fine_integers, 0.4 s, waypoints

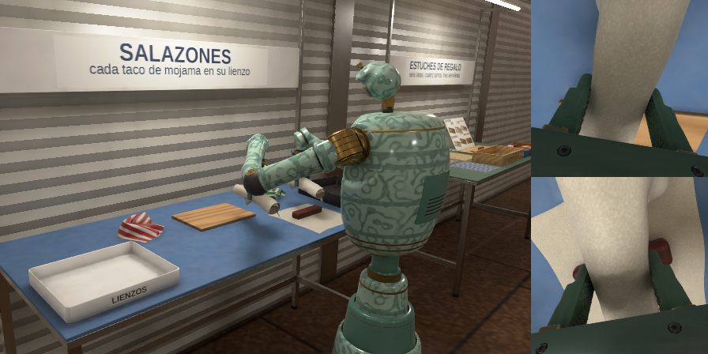R 512 -92 138, 0 0 -100, -11 -99 0, 50. L 487 215 139, 1 0 -100, 10 100 0, 50. Base. Camera -787 1388 643, 70 -67 -24, -69 -72 2
51227,-9207,13826,-31355,1680,69,5001,48746,21461,13903,1564,31314,48,4990,0,0,0

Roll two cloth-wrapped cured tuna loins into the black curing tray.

51218,-9236,13907,-31353,1683,71,4599,48734,21443,13994,1586,31318,25,4600,21,-2614,-4
